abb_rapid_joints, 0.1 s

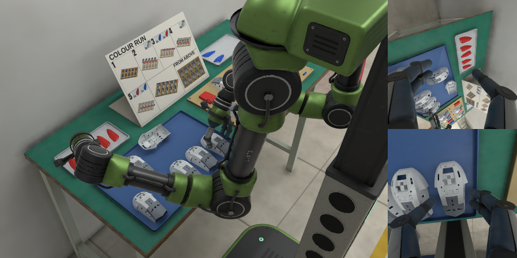R joints -20 -13 113 36 -83 114, 364 -47 39, 0 0 -100, -5 -100 0, 64, tips 0 -41 145, 12 39 147, -12 40 146. L joints 38 0 113 59 -73 129, 530 372 182, 43 -25 -87, 83 -27 49, 75, tips 0 47 145, 12 -46 147, -12 -46 146. Torso joints 680. Base. Camera -189 753 1050, 45 -55 -70, -77 -64 0
T_ROB_R: MoveAbsJ [-20.2,-12.7,112.5,36.4,-83.3,114.1], vmax, fine, tool0;
T_ROB_R: g_MoveTo 63.6;
T_ROB_R: Set_thumb [0.0,-41.1,145.4];
T_ROB_R: Set_index [11.5,39.5,146.8];
T_ROB_R: Set_middle [-11.5,39.6,146.5];
T_ROB_L: MoveAbsJ [37.5,0.3,112.8,58.5,-73.1,128.8], vmax, fine, tool0;
T_ROB_L: g_MoveTo 75.4;
T_ROB_L: Set_thumb [0.0,46.8,145.5];
T_ROB_L: Set_index [11.5,-45.7,146.8];
T_ROB_L: Set_middle [-11.5,-45.6,146.5];
Set_torso [679.8];
Set_base [0.0,0.0,0.0];

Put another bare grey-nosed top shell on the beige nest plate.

T_ROB_R: MoveAbsJ [-20.2,-13.0,109.7,36.7,-80.7,112.2], vmax, fine, tool0;
T_ROB_R: g_MoveTo 64.1;
T_ROB_R: Set_thumb [0.0,-40.9,145.4];
T_ROB_R: Set_index [11.5,38.9,146.8];
T_ROB_R: Set_middle [-11.5,39.9,146.5];
T_ROB_L: g_MoveTo 76.0;
T_ROB_L: Set_thumb [0.0,47.0,145.5];
T_ROB_L: Set_index [11.5,-46.4,146.6];
T_ROB_L: Set_middle [-11.5,-45.9,146.5];
Set_base [0.0,0.1,0.0];
